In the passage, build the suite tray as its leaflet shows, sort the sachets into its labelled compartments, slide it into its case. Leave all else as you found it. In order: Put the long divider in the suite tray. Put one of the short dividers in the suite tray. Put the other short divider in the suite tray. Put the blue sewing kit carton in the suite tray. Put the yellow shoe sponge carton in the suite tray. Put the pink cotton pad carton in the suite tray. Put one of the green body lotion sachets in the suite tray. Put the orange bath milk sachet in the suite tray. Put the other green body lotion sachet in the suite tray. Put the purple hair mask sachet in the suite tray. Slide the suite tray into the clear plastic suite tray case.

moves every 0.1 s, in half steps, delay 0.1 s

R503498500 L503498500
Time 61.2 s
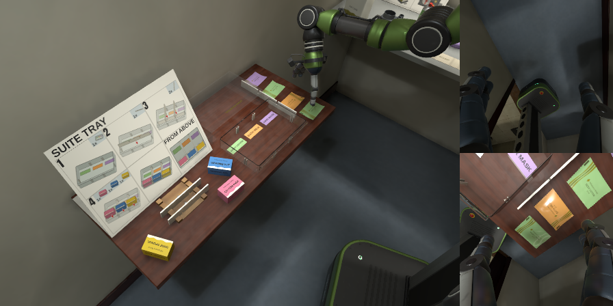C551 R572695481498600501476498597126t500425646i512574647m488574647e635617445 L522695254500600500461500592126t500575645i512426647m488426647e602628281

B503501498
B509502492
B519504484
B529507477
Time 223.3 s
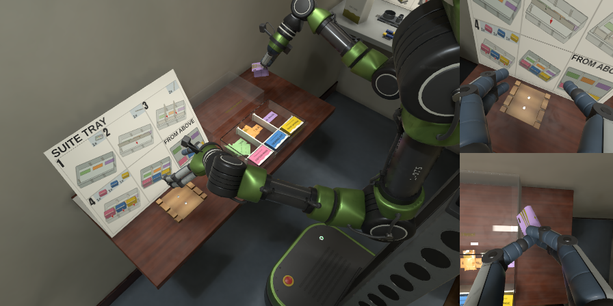C551 R538685502475592531557488582000t500494642i512494643m488506648e624651442 L471684385429564529537500593082t500550645i512451646m488451647e588655336

hold
hold
hold
hold
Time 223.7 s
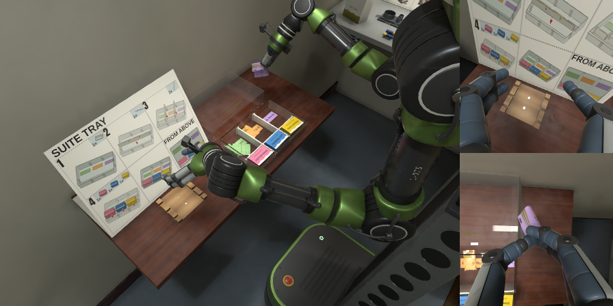C551 R538685502475592531557488582000t500494642i512494643m488506648e624651442 L471684385429564529537500593082t500550645i512451646m488451647e588655336

hold
hold
hold
hold
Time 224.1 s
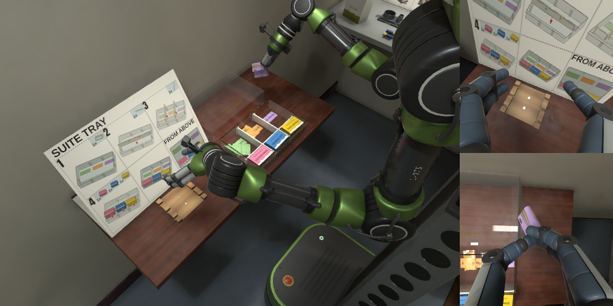C551 R538685502475592531557488582000t500494642i512494643m488506648e624651442 L471684385429564529537500593082t500550645i512451646m488451647e588655336

hold
hold
hold
hold
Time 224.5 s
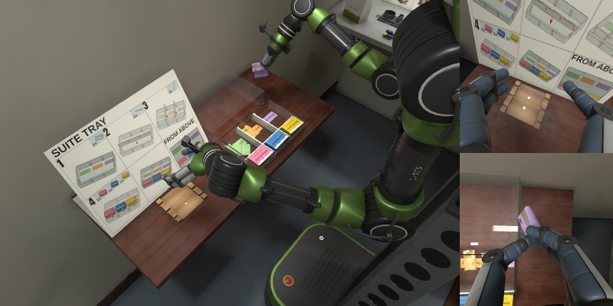C551 R538685502475592531557488582000t500494642i512494643m488506648e624651442 L471684385429564529537500593082t500550645i512451646m488451647e588655336

hold
hold
hold
hold
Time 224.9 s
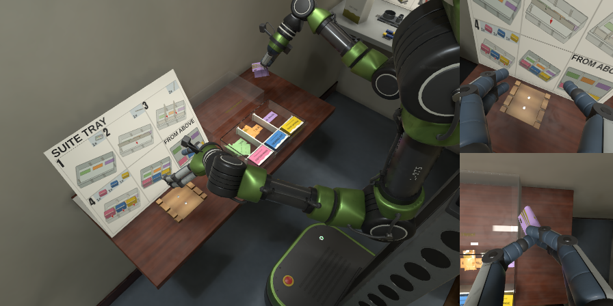C551 R538685502475592531557488582000t500495642i512494643m488506648e624651442 L471684385429564529537500593082t500550645i512451646m488451647e588655336

hold
hold
hold
hold
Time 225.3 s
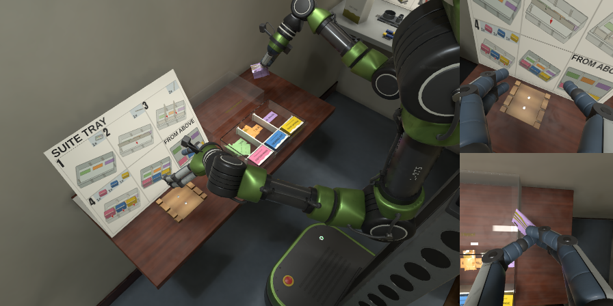C551 R538685502475592531557488582000t500494642i512493643m488506648e624651442 L471684385429564529537500593082t500550645i512451646m488451647e588655336

R505498479502502501500t500521487
R511500456506504502500
R520504423512506504500
R525510398518508505500
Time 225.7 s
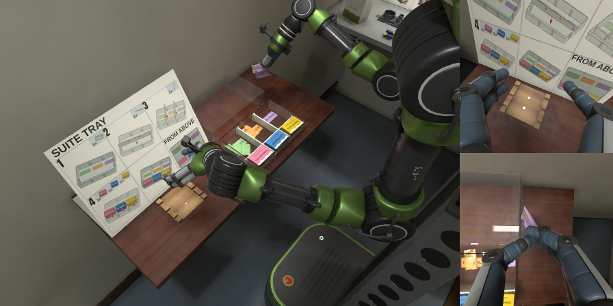C551 R539685499475591532558487581000t500494642i512493643m488506648e627653437 L470684386429564529537500593082t500550645i512451646m488451647e588655336

R529520381524512507500
R531532375529514511500
R532548378531514512500
R529562386531512512500
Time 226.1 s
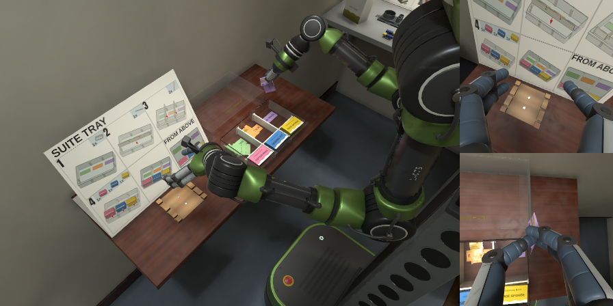C551 R543689481475585545563479575000t500494642i512493643m488506648e642656423 L471684385429564529537500593082t500550645i512451646m488451647e588655336

R525578405523510509500
R520586423517506507500
R514584449
R510574468
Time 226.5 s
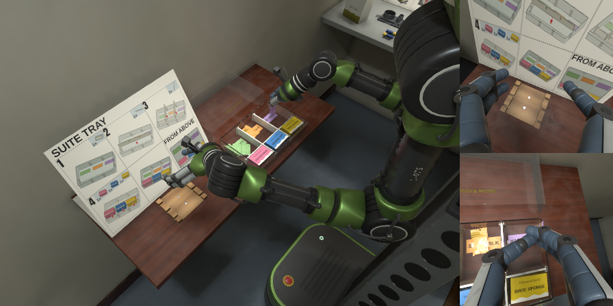C551 R546701467474578557568473568000t500494642i512493643m488506648e655656418 L471684385429564529537500593082t500550645i512451646m488451647e588655336

R505562482
R504550491
R503534495
R502518497
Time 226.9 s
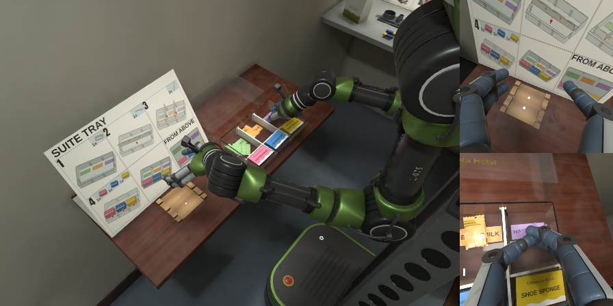C551 R547711464473577558569472567000t500494642i512493643m488506647e656656418 L470684385429564529537500593082t500550645i512451646m488451647e588655336

hold
Rt500519489
hold
hold
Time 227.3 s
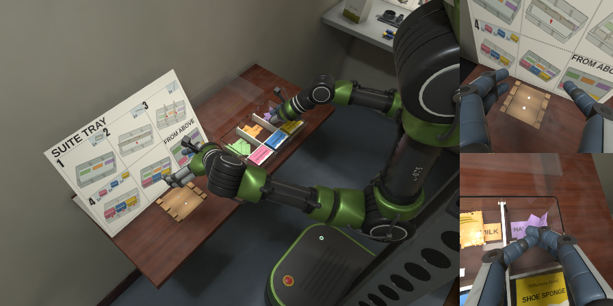C551 R547712464473577558568473568000t500495641i512493643m488506648e656656418 L470684385429564529537500593082t500550645i512451646m488451647e588655336

hold
hold
hold
hold
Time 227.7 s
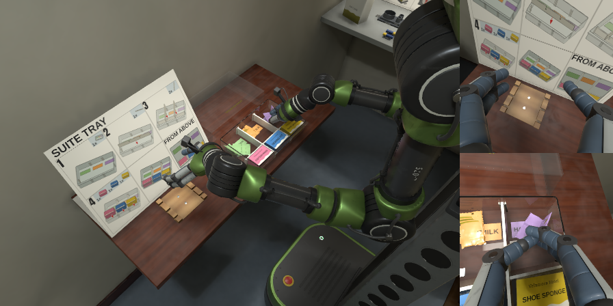C551 R547712464473577558568473568000t500496641i512493643m488507648e656656418 L470684385429564529537500593082t500550645i512451646m488451647e588655336

hold
hold
Rt500522487
hold
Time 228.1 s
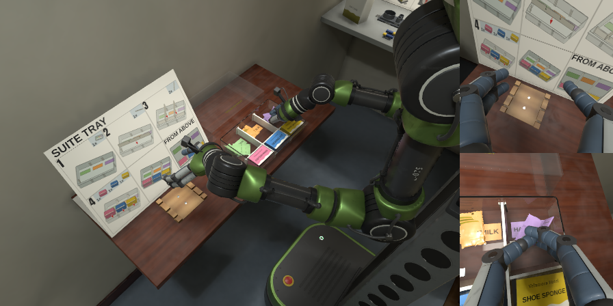C551 R547712464473577558568473568000t500495642i512492643m488505647e656656418 L471684385429564529537500593082t500550645i512451646m488451647e588655336

hold
Rt500517491
Rt500516491 L503500502t500496500i500504500m500503500
R503500500t500510495i500495496m500481489 L511502520498504499500t500487500i500512500m500512500
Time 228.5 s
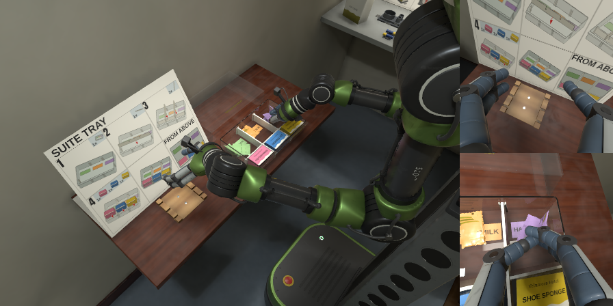C551 R547712464473577558568473568000t500498640i512492642m488508649e656656418 L470684385429564529537500593082t500550645i512451646m488451647e588655336

R503502500t500496502i500511502m500497495 L522508545495508497500i500512500
Rt500484505i500522504m500509498 L544522577493516495500t500487500i500512500m500512500
R501498498t500481506m500511498 L565536602492522494500t500488500i500512500m500512500
R501478498t500480506i500519504m500512499 L591544617493526495500t500488500i500512500m500512500
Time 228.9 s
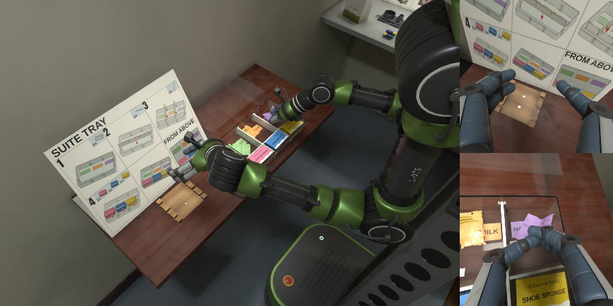C551 R547712464473577558568473568000t500494641i512500643m488510646e656656418 L474686393432566530542501591056t500536645i512464646m488463647e587655334

R503454500t500490502i500513502m500507500 L612544622493526500500t500488500i500512500m500512500
R512440504499498509500t500498500m500502500 L632538615495524507500t500489500i500512500m500512500
R527440507496494519500 L647530600499522512500t500494499i500505499m500505499
R548456514494490537500 L644534569505524511500t500499500i500502500m500502500
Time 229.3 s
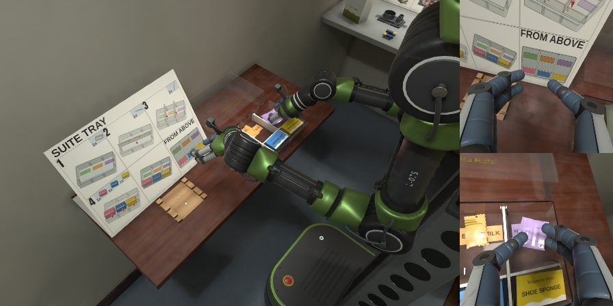C551 R548706464471577558568474568023t500479646i512518646m488519646e659655417 L491693412436567536553505585028t500522645i512478647m488477647e589654326

R567472520494486550500i500501500 L635544538509524504500t500495499i500504499m500504499
R567492523495486553500 L606552509511524498500t500486495i500511497m500512497
R557506520498490545500 L575550494512520494500t500499500i500501500m500501500
R534510514498496530500 L543536491t500492497i500507498m500507498
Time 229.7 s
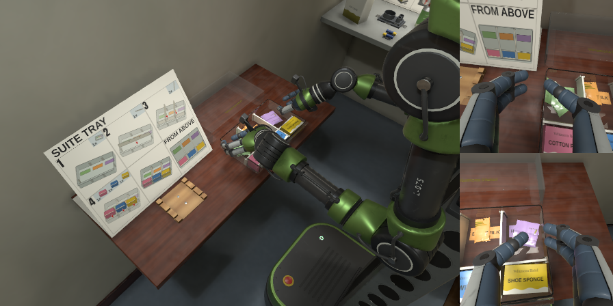C551 R556702466450570551567493574022t500479645i512519646m488519646e670652406 L511700419439564546563504578013t500514643i512484645m488484645e593651317

R517508507 Lt500507503i500496502m500496502
R505504503500500507500 Lm500498501
L503502500
hold
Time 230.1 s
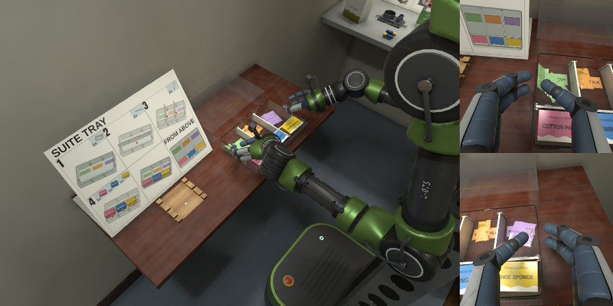C551 R559703468443564551566500575023t500479645i512519647m488519646e671651403 L515703418442564550566500575019t500518645i512482646m488482646e595651316

R503500500
hold
Rt500502500i500498500m500498500 L501500498t500498500i500502500m500501500
R501510498t500504499i500497499m500497499 L501512498t500496499i500503499m500502499
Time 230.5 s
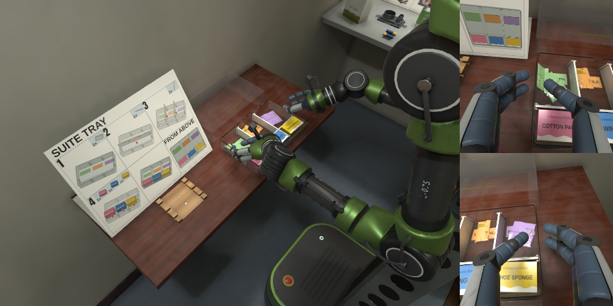C551 R559703468442564551566501575022t500480645i512519647m488519646e671651402 L515703418442564551566500575021t500520645i512481646m488481646e595651316

R503524500t500502500i500498500m500498500 L502526501500502497500t500498500i500502500m500501500
R503538500t500505498i500496499m500496499 L502540501t500496498i500503499m500503499
R503544500501498498500t500500501i500500501m500500501 L502546501t500501501i500500501m500500501
R502544501 L503546500
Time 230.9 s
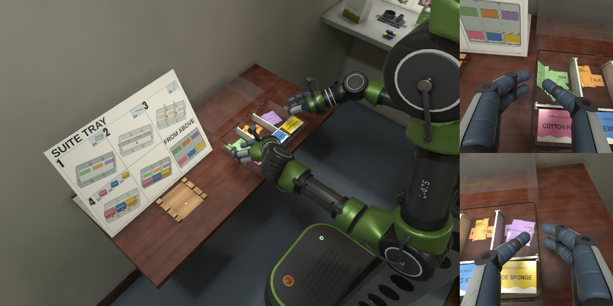C551 R560707468443564551566500575015t500483644i512516646m488516646e670651403 L515707418443565551567500575016t500516644i512484646m488483646e594651317

R500538500t500498501 L503540500t500502501
R500526500 L503528500
R501514498
hold
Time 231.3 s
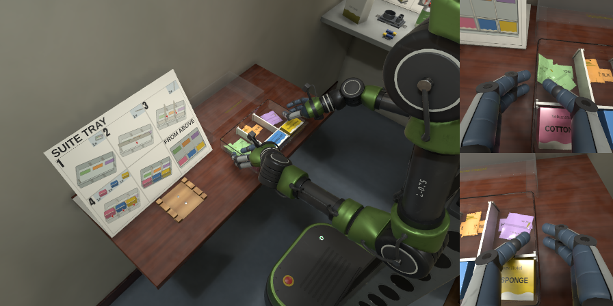C551 R559713468443564550566500575018t500482645i512517647m488517647e669652404 L515713418443565551567500575018t500518645i512483647m488482647e593652318

hold
hold
hold
R500500500t500504500i500495500m500495500 L500500500t500496500i500505500m500505500
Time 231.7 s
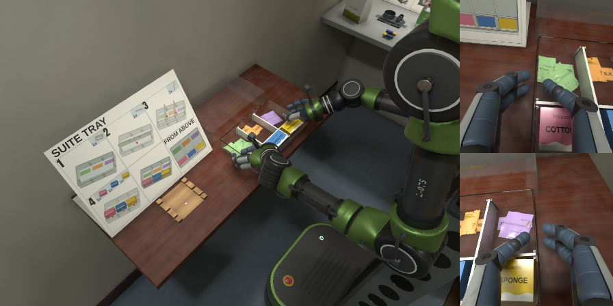C551 R560713468443564550566500575018t500482645i512517647m488517647e669652404 L515714418443565551567500575018t500518645i512483647m488482647e593652318

R500502500t500505500i500494500m500494500 L500502500t500495500i500506500
Li500506500m500506500
Rt500505500i500494499m500494499 Lt500495500i500506499m500506499
Rt500505500i500494499m500494499 Lt500495500i500506500m500506500
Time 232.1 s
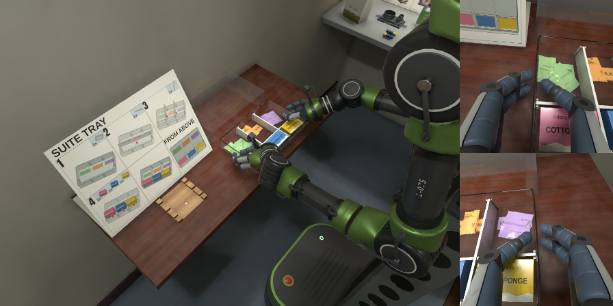C551 R560714468443565550566500575008t500486645i512512647m488512647e669652404 L515714418443565551567500575008t500514645i512489647m488487647e593652318

Rt500505500i500494500m500494500 Lt500495500i500506500m500505500
Rt500505500i500495500m500495500 Lt500495500i500501500m500502500
Rt500501500i500499500m500499500 Lt500497500i500502499
Rt500510495i500492496m500492496 Lt500490495i500510495m500509496
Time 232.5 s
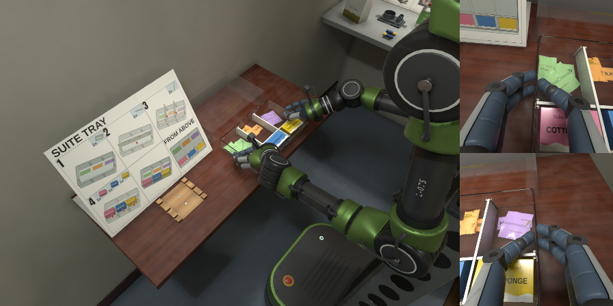C551 R560714468443564550566500575000t500491646i512508647m488508647e669652404 L515714418443565551567500575001t500509646i512491648m488491647e593652318

Rt500520488i500484491m500484491 L500500500t500481488i500519490m500518491
R496492502t500527482i500478487m500478487 L496492502t500474482i500525486m500524487
R494486505t500526484m500479488 L493486507t500476484i500524487
R486484512i500478488 L485484514i500523488m500522489
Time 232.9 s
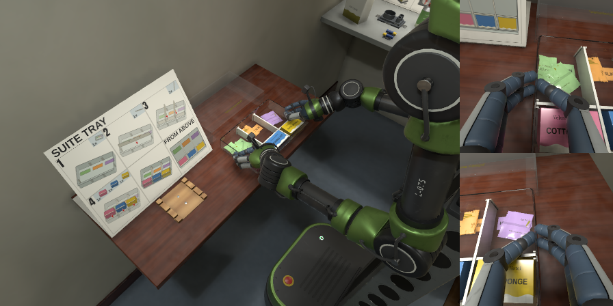C551 R559714468443565550566500575000t500493644i512506646m488506646e669652404 L515714418443565551567500575000t500506644i512493646m488493646e592652318

R483488517499502502500 L480488518
R485492514
L491496509
hold
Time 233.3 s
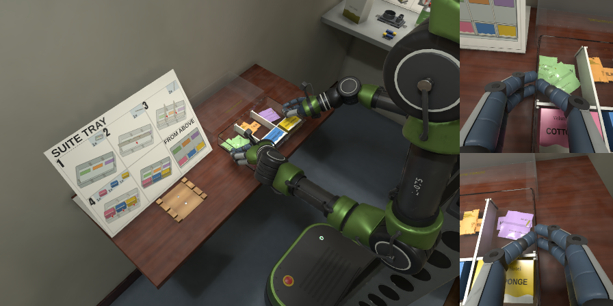C551 R557712471443565551566500575000t500493644i512506646m488506646e666653405 L512713421443565551566500575000t500507644i512493646m488493646e590653320

L500496500
hold
hold
hold
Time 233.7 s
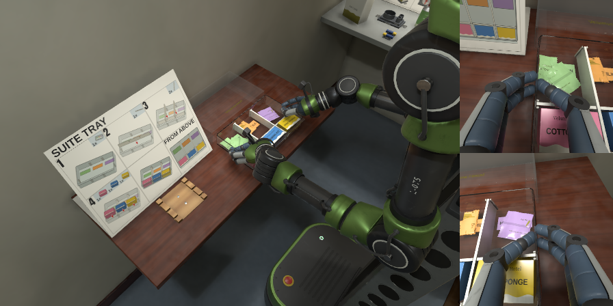C551 R557712471443565551566500575000t500493644i512506646m488506646e666653405 L512712421443565551567500575000t500507644i512493646m488493646e590653321

hold
R499500502 L500500500
R495502504 L498502503
R494502505 L495502507498502499500
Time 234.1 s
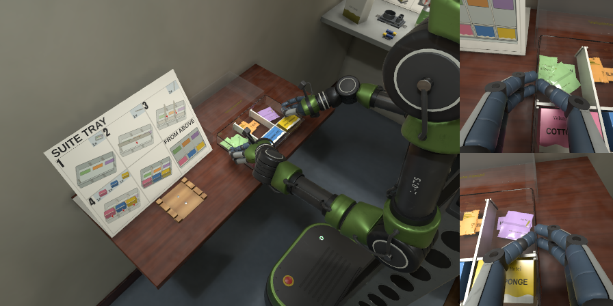C551 R556712471443565551566500575000t500493644i512506646m488506646e666653406 L512712421443565551567500575000t500507644i512493646m488493646e590653321

R493500507 L493500507
R491498509 L491498509
R490498508 L491498509
R490498508 L491498509
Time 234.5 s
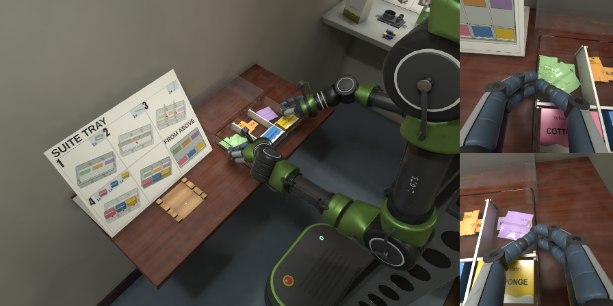C551 R555713472443565551567500575000t500493644i512506646m488507646e664653407 L510713422444566551567500574000t500507644i512493646m488493646e588653323

R490498508 L491498509
R490498508 L491498509
R490498508 L491498509
R490496508 L491498509
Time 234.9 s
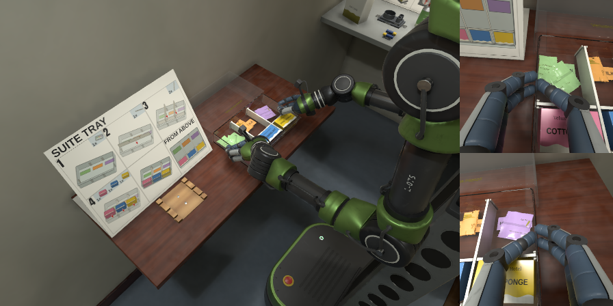C551 R553713474443565551567500575000t500493644i512506646m488507646e663654408 L509713424444566551567500574000t500507644i512493646m488493646e587654324

R490496508 L491496509
R493496507t500524485m500478488 L491496509
R493498507 L493496507
R493498507 L493498507
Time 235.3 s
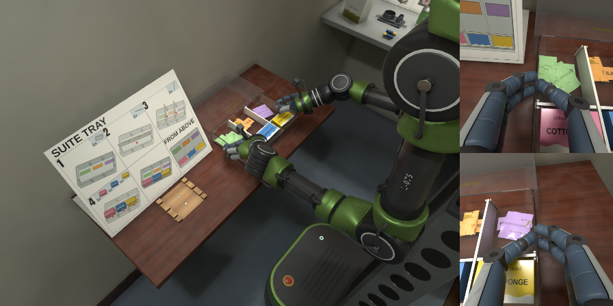C551 R552713475443565551567500575000t500493644i512506646m488507646e661654409 L507713426444566551567500574000t500507644i512493646m488493646e585654326

R490498508 L491498509
R491500506 L491502509
R491504506 L493504507
hold
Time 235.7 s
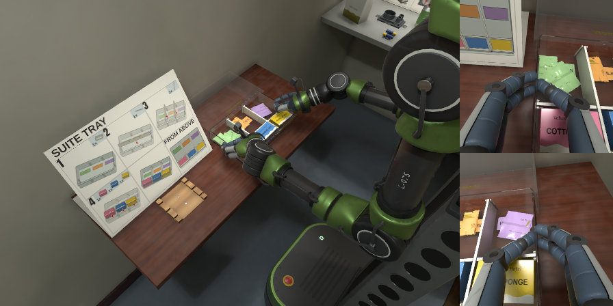C551 R550713477443565551567500575000t500493644i512506646m488507646e659655411 L505713427444566551567500574000t500507644i512493646m488493646e584655327

L499500502
Li500522489m500522488
R501498498
hold
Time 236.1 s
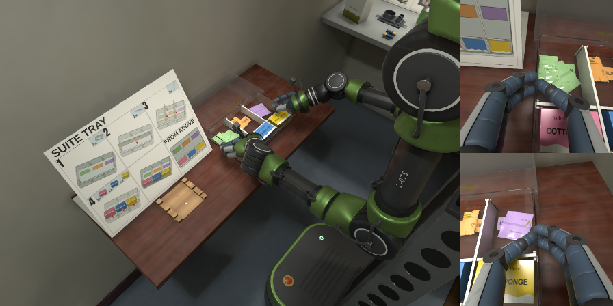C551 R549713477443565551567500575000t500493644i512506646m488507646e659655411 L505714428444566551567500574000t500507644i512493646m488493646e584655328

R501498498498500499500
hold
hold
hold
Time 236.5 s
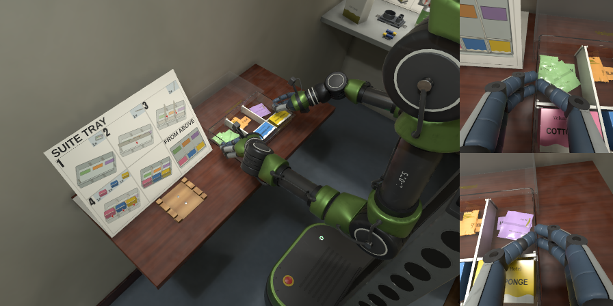C551 R549714477443565550567500575000t500493644i512506646m488507646e659655411 L504714428444566551567500574000t500507644i512493646m488493646e583655328

hold
hold
hold
hold
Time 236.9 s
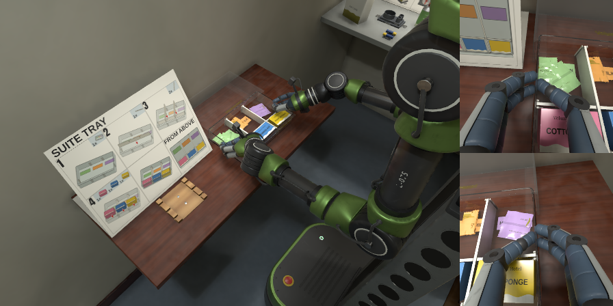C551 R549713477443565550567500575000t500493644i512506646m488507646e659655411 L505714428444565551567500574000t500507644i512493646m488493646e583655328

hold
hold
hold
hold
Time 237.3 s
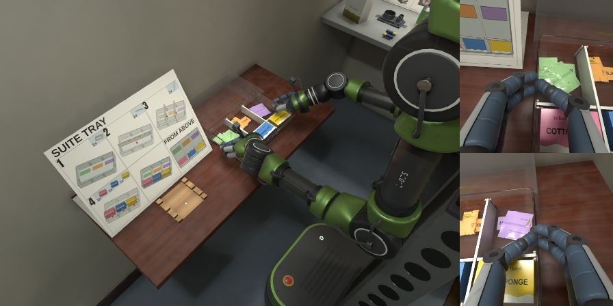C551 R549713477443565550567500575000t500493644i512506646m488507646e659655411 L505714428444565551567500574000t500507644i512493646m488493646e583655328

hold
hold
hold
hold
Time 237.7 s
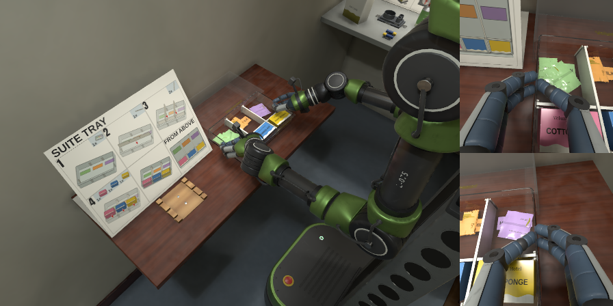C551 R549713477443565550567500575000t500493644i512506646m488507646e659655411 L505714428444565551567500574000t500507644i512493646m488493646e583655328

hold
hold
hold
hold
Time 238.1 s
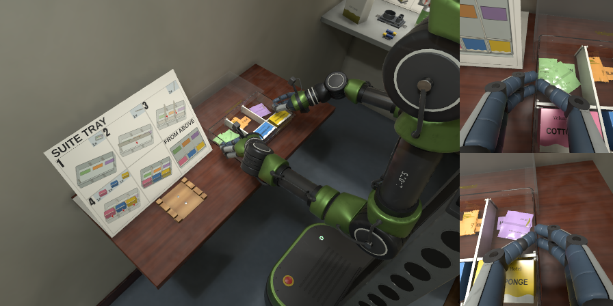C551 R549713477443565550567500575000t500493644i512506646m488507646e659655411 L505714428444565551567500574000t500507644i512493646m488493646e583655328

hold
Lt500477486m500523487
R501498498t500517491i500484492m500484492 L501500498t500483491i500516493m500517492
R501500498t500505498i500495498m500495498 Lt500495498i500505498m500505498
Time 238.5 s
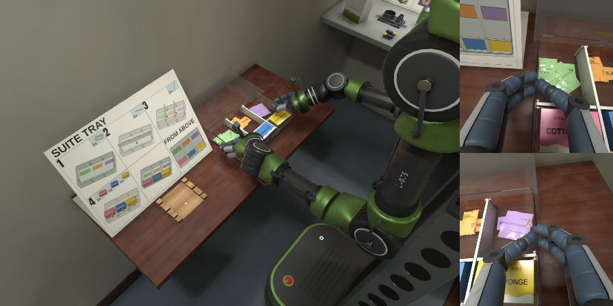C551 R549713477443565550567500575000t500493644i512506646m488507646e659655411 L505714428444565551567500574000t500507644i512493646m488493646e583655328

Rt500499500i500501500m500501500 L501502498t500501500i500499500m500499500
R501502498t500498500i500502500m500502500 Lt500502500i500498500m500498500
R501496498t500497500i500503500m500503500 L503496500t500503500i500497500m500497500
R500476500t500496500i500505500m500505500 L503474500t500504500i500495500m500495500
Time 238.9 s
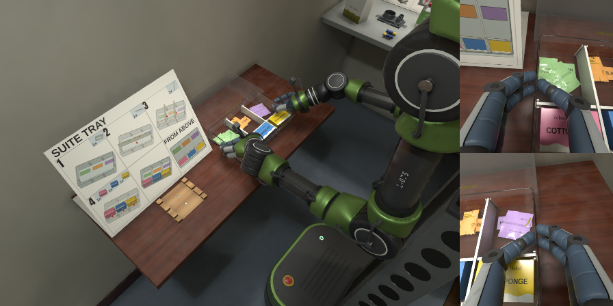C551 R549714477443565550567500575002t500490645i512509646m488509646e659655411 L505714427444565551567500574001t500509644i512491647m488491647e583655328

R502452497t500487500i500513500m500513500 L504452498501498498500t500513501i500488500m500488500
R511442484499502502500t500489500i500511500m500511500 L519442491504496498500t500511501
R525446464495506507500 L538446480508492496500i500492500m500492500
R543464432490512510500 L573462466513486492500i500497500m500497500
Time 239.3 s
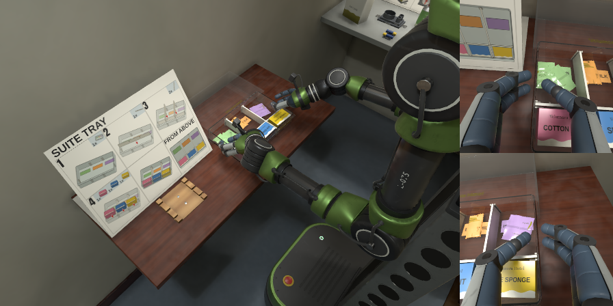C551 R550707476443565550567501574023t500479645i512519646m488519646e662654409 L506708427444566551566499575022t500520645i512481647m488481647e586654325

R558478406484518516500t500499501 L599478452516482487500
R568490389482522519500 L619490444520478485500t500501500
R569500387481522521500 L621498443520478485500
R559514405483520517500 L602510452518482488500
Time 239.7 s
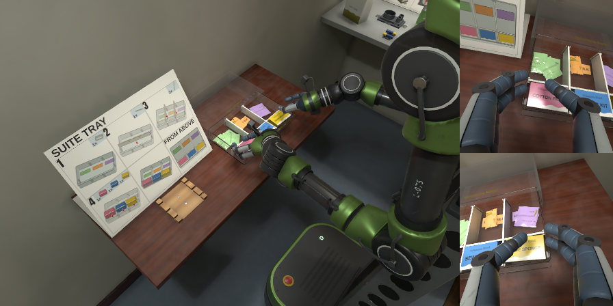C551 R558704462443565550573512567026t500478646i512521646m488521646e678649404 L521704420443565551558488580026t500522645i512479647m488479647e594649309

R543528432489514512500 L572526463514486490500
R522540464493510507500 L537540482
R503544492 L508546499
R485534511499502502500 L487534515
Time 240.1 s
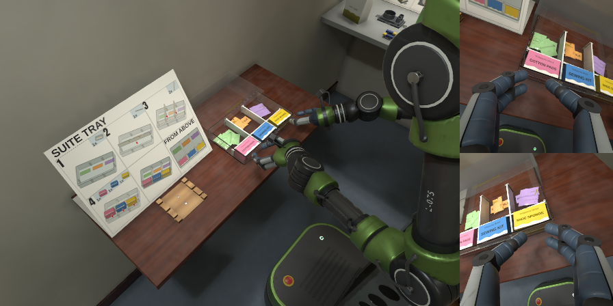C551 R565708452443564551577521560026t500478646i512521646m488521646e686646407 L532708415443564551551479583026t500522645i512479647m488479647e592646301

R473520525 L473520525
R460508536 L460508536
R449502545 L450502543
R442502552 L442502552
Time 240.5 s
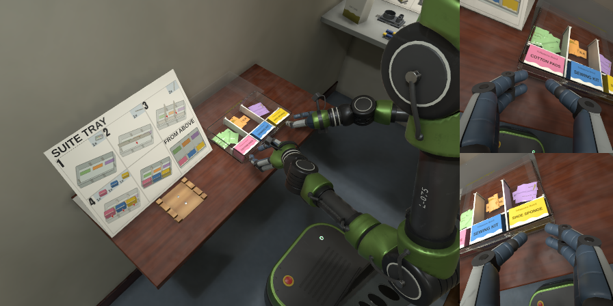C551 R561711455442564551577522560026t500478646i512521646m488521646e679649407 L528711419443564551551479583026t500522645i512479647m488479647e591649307

R437500556 L437500556
R437500556 L435500557
R438498557 L437498556
R438498557 L437498556
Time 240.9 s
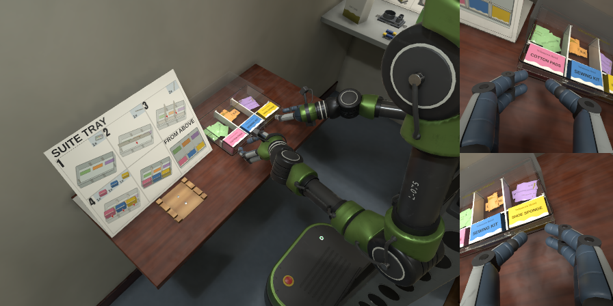C551 R551712464442564551577522560026t500478646i512521646m488521646e668653410 L518712427443564551551479583026t500522645i512479647m488479647e587653318

R439498555 L439498552
R443498550 L444498549
R453498543 L451498542
R469498527 L468498529
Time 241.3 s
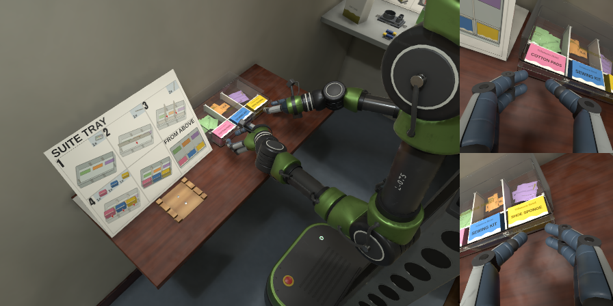C551 R541711472442564551577522560026t500478646i512521646m488521646e658655414 L509712436443564551551479583026t500522645i512479647m488479647e581655327

R485498514
hold
hold
L501498498
